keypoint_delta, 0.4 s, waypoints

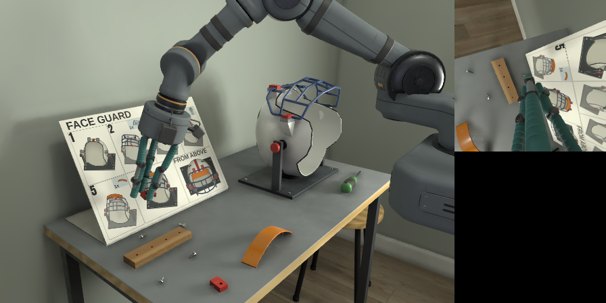R -189 351 782, -34 94 -1, -91 -33 25, 24. Camera 472, 0 31 95, 100 0 0

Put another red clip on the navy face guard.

R587428591487497518506498537
